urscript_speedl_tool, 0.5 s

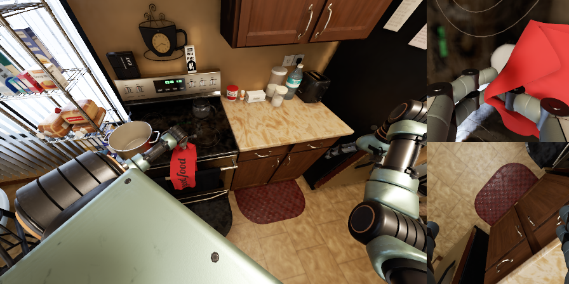R 534 481 294, 0 100 0, -83 0 56, 126, tips 0 -75 146, 12 74 147, -12 74 147. L -183 686 568, -7 86 51, 17 52 -84, 0, tips 0 2 140, 12 -8 145, -12 -8 145. Head 34 50. Camera 1645, 0 77 64, 100 0 0

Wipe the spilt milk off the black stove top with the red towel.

speedl(in_tool([0.000, 0.000, 0.000, 0.00, 0.00, 0.00]), a=5) # right
rq_move(0) # right
set_thumb([0.000, 0.000, 0.000]) # right
set_index([0.000, 0.000, 0.000]) # right
set_middle([0.000, 0.000, 0.000]) # right
speedl(in_tool([0.017, -0.094, 0.058, 0.02, 0.00, 0.00]), a=5) # left
rq_move(255) # left
set_thumb([0.000, 0.000, 0.000]) # left
set_index([0.000, 0.000, 0.000]) # left
set_middle([0.000, 0.000, 0.000]) # left
set_head([0.00, 0.00])
